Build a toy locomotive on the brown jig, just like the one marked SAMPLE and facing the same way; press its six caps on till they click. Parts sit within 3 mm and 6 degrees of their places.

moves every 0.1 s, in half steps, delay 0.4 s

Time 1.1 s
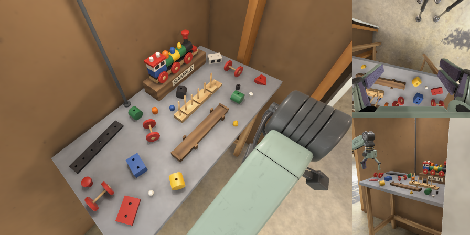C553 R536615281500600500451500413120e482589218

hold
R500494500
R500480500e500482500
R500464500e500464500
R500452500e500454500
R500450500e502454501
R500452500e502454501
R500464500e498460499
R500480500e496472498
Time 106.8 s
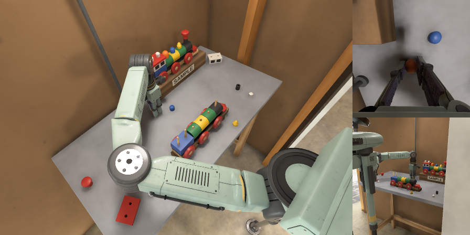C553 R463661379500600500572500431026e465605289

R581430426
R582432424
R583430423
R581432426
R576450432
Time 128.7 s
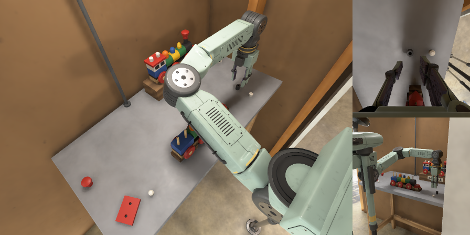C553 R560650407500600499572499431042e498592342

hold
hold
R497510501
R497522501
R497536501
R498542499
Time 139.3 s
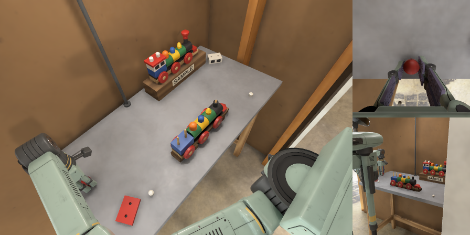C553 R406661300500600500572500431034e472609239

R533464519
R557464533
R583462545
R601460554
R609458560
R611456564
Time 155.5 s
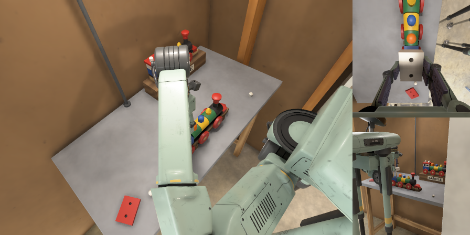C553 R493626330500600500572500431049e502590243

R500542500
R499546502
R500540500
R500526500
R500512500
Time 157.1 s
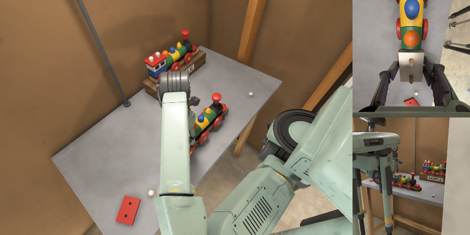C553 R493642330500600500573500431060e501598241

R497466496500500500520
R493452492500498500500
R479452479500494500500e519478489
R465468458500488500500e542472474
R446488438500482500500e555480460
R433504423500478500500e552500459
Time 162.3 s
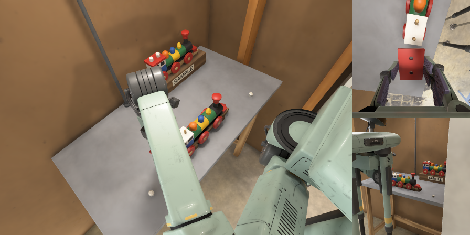C553 R482626317499600500581501441057e515586234

R508502511
R501500503
hold
hold
hold
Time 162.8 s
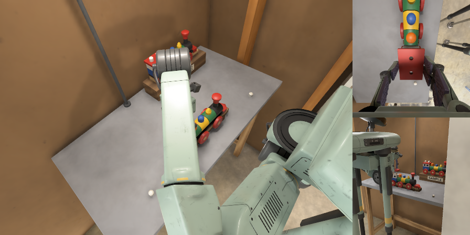C553 R493627330500600500573500431057e505585242

hold
R500510500
R500520500500502500500
R500520500
R500518500
R500520500
R500524500
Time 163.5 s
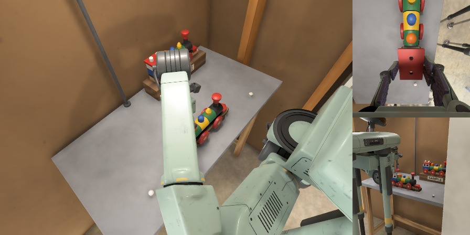C553 R493628330500600500573500431057e505586242

R500522500
R500518500
R500512500
hold
hold
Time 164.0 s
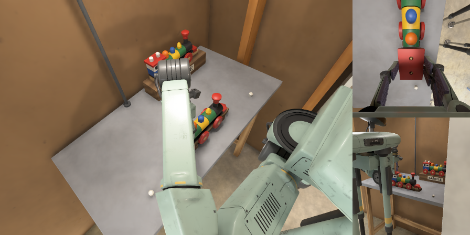C553 R493634330500600500572500431057e504588242

R500502500500500500511
hold
hold
hold
hold
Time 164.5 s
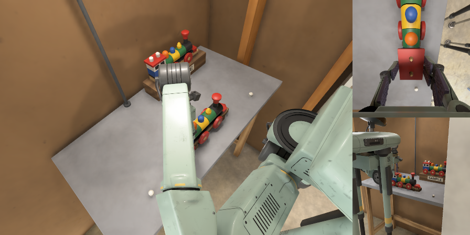C553 R493636330500600500572500431057e504590241

hold
R500492500
R500480500
R495464496500500500471
R489450486
R477456466
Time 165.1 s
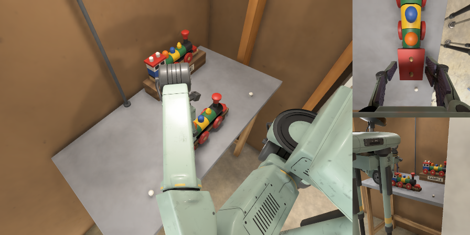C553 R493636330500600500572500431068e504590241

R458478441
R444508423e540524455
R438540414e559516449
R440562415e552528452
R441578415e552522459
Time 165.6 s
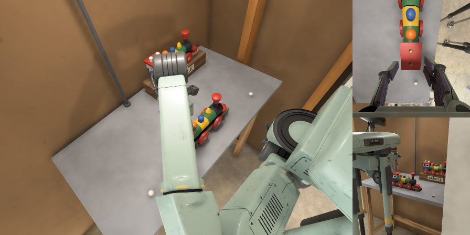C553 R491626326500600500572500430057e506588240

R445580422e544522466
R448580425499498502500e534530472
R457568439e519540480
R467550455
R480530472
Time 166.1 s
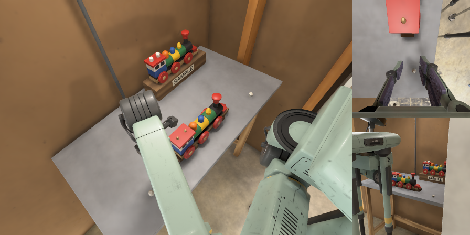C553 R474640303501600500572500431039e521596226

R490514488
hold
hold
hold
R500500500
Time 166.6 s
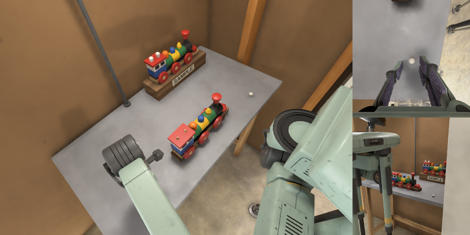C553 R465653291500600501573500431039e523603223

hold
hold
R503516499
R503532499
R501544498
R501546498500500500469
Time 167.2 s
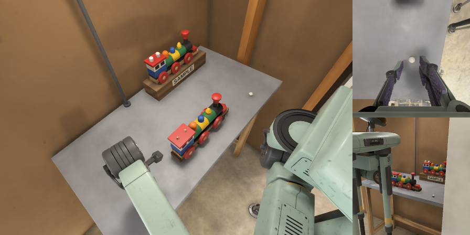C553 R464653290500600500573500431039e524603223

R500532500
R500512500
R500502500
hold
hold
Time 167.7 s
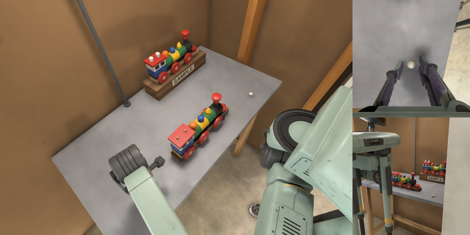C553 R465662290500600500572500431036e524607222

hold
hold
hold
hold
R502488501
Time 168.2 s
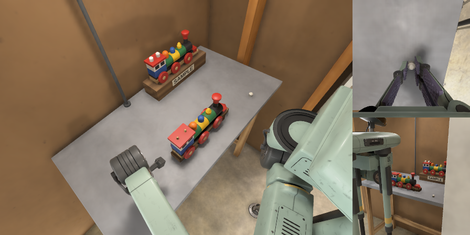C553 R465663290500600500572500431016e524608222

R504472506
R513452520
R526434537
R538422554
R543414566
R546414569
R548412570
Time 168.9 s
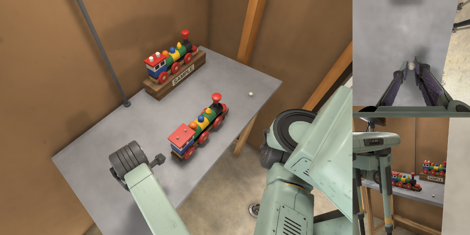C553 R466657292499600500573501431016e523605222

R546418565
R540432560
R537458556e466482532
R537482556e458498531
R534500553
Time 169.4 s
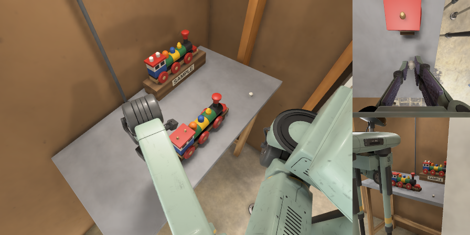C553 R478635308499600500572501431016e519591229

R527506540
R515506523
R505502509
hold
hold
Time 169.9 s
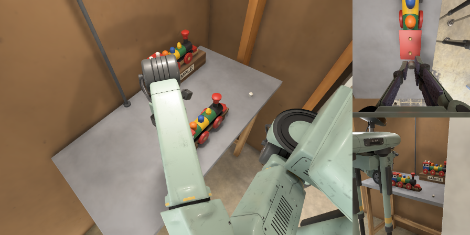C553 R488625323499600500573500431016e511584238

R500500500
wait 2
R500510500
R500520500
R500522500
R500518500
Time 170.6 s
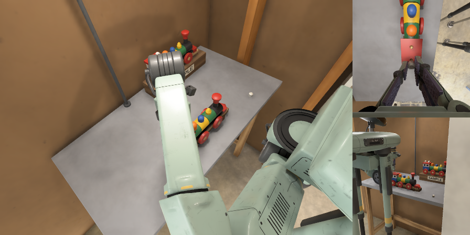C553 R490626326500600500573500431016e509583240

R500516500
R500516500
R500516500
R500514500
R500512500
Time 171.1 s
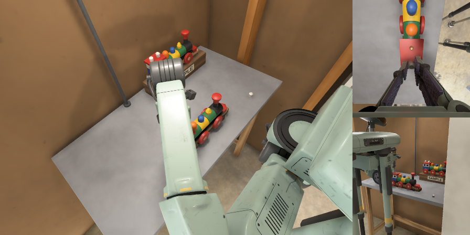C553 R490631326500600500572500431016e509585239

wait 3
R500508500
R500504500
hold
hold
R500500500
hold
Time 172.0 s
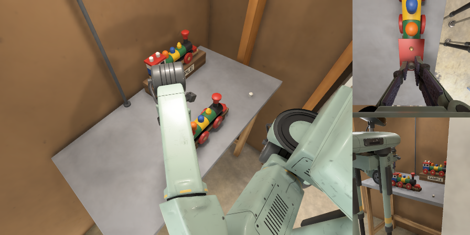C553 R490633326500600500572500431016e508586239

hold
hold
R500500500500500500512
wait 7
R500496500
R500484500
R505470504500500500512
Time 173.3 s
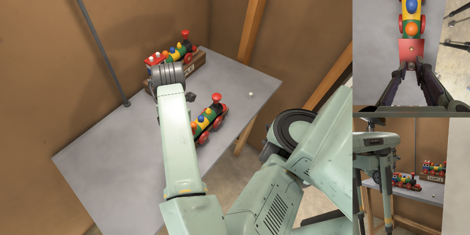C553 R490633326500600500572500431025e508586239

R519458516
R537456534e475490528
R562466555e455494547
R583480572e438498567
R594488580e430496588
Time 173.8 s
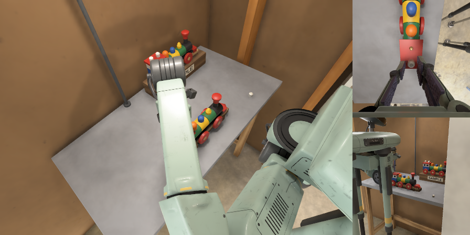C553 R491627327500600500573500431031e509583240

R599490584e445474598
R597492583e453468609
R601492585e444484631
R602498588e444498651
R596510585e458504653
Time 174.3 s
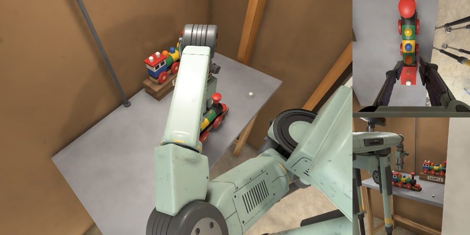C553 R510621343499600500572501431040e497582254

R595528583e465524666
R591548578e480528655
R586566574e491536649
R580574568e506532632
R580580568e513544631
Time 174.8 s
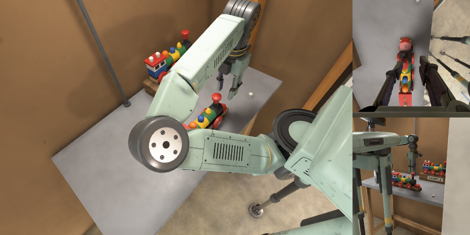C553 R536621365499600500573500431040e485577290

R577580569e526540624
R575576566e535526606
R566566557e537516587
R550550543
R532534529
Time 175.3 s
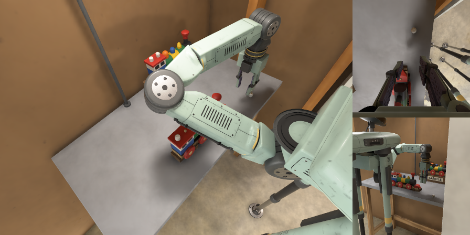C553 R561641386499600499572500431040e487587336

R516518517
R504506506
hold
hold
hold
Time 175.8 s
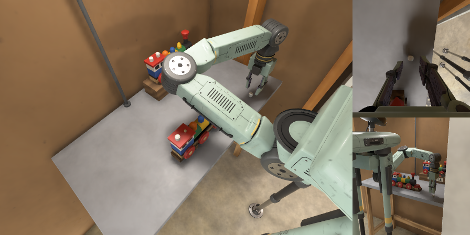C553 R573653396500600499572500431040e494590351

R500516500
R500532500
R500544500
R498546499500500500468
R498532499
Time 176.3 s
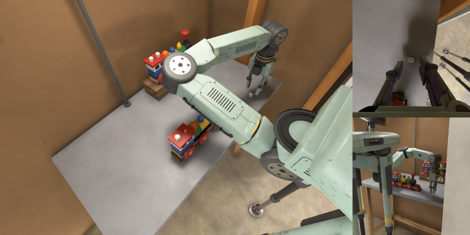C553 R573653396500600500572500431040e494590352

R500514500
hold
R500500500
hold
hold
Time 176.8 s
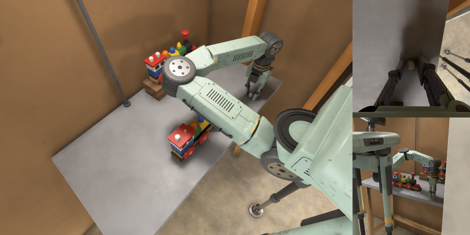C553 R573663396500600500572500431025e494594353

hold
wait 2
R498486499
R494470495
R474452480
R456438463
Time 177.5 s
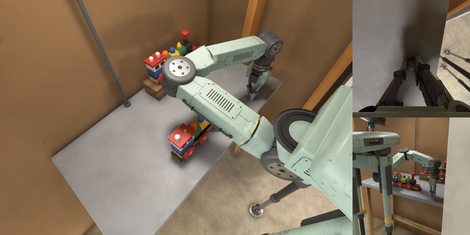C553 R573663396500600500572500431016e494594353

R439426448
R428420438
R423416435
R421416434e468502397
R423418435e476506404
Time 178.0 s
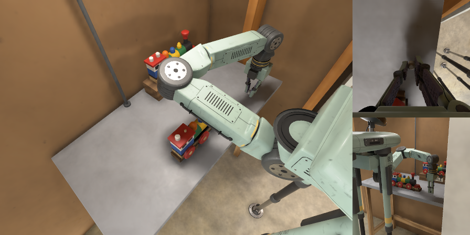C553 R568654392500600501572500431016e490591345

R421420434
R416428430e494488381
R412440425e503488368
R407468421e514496358
R402494418e529498345
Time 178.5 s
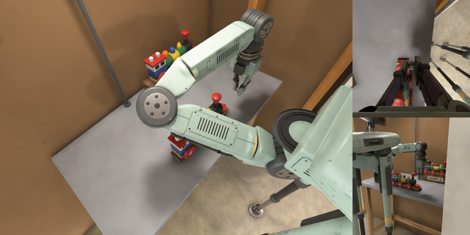C553 R548632375500600501572501431016e480589317

R399512415e546498338
R401520416e557504352
R406524420e565504372
R411524427e566500394
R427518440e559494420
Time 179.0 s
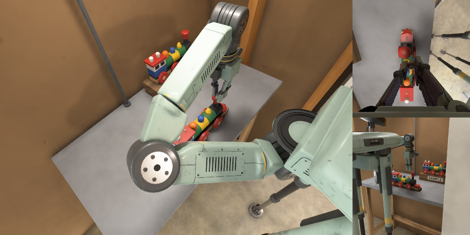C553 R521620353500600501572500431016e484589272

R450512457e536502453
R473508478e515506478
R488504492e504504493
hold
hold
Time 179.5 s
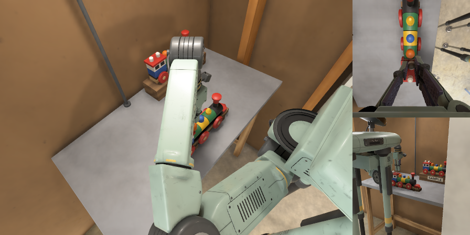C553 R500625336501600501572500431016e497590249

hold
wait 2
R500508500
R500518500
R500522500
R500518500
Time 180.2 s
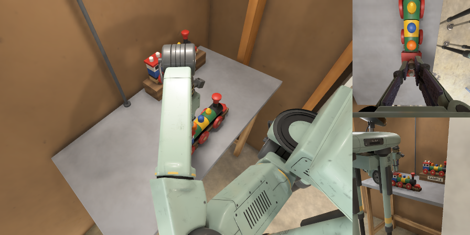C553 R496626333500600500572500431016e499590246

R500516500
R500516500
R500516500
R500516500
R500512500
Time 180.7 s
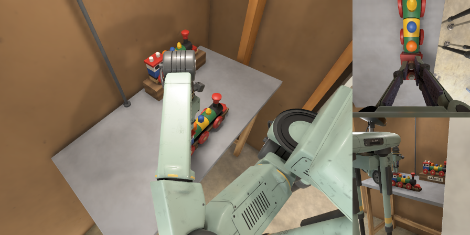C553 R497631333500600500572500431016e498593246

hold
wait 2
R500506500
R500504500
R500502500
hold
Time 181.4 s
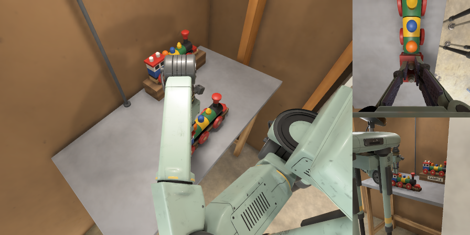C553 R496633333500600500572501431016e498594245

hold
R500502500500500500512
hold
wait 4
R499492502
R500478500
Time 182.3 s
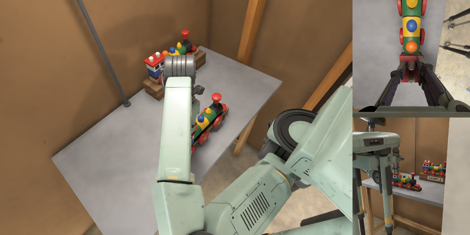C553 R496633333500600500572501431028e498594245

R500456500
R499432502
R489422513500500500540
R472428526498500499540
R460442536498500499540
R459458538500500500540e485468544
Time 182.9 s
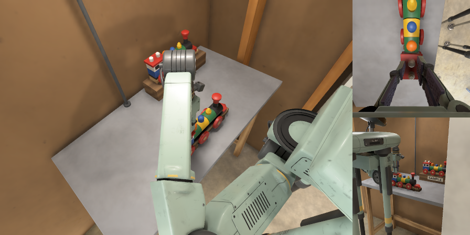C553 R496628333500600500572501431028e498592246

R470474530500500500538
R486488515
R496498505
hold
hold
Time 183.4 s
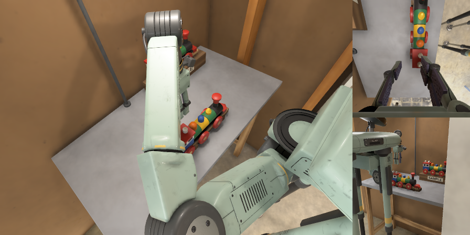C553 R489611340500600500573500431051e496582256

hold
hold
hold
hold
hold
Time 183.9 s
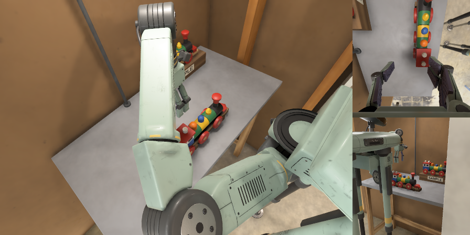C553 R487610342500600500572500431080e495581258

hold
hold
hold
hold
hold
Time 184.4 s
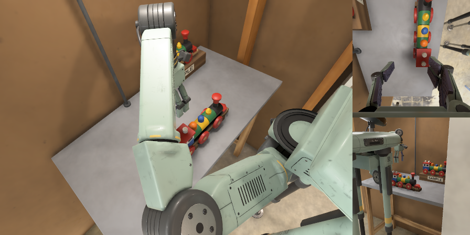C553 R487610342500600500573500431080e495581258

hold
hold
hold
hold
hold
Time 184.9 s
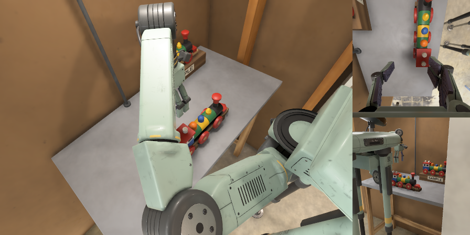C553 R487610342500600500573500431080e495581258

done
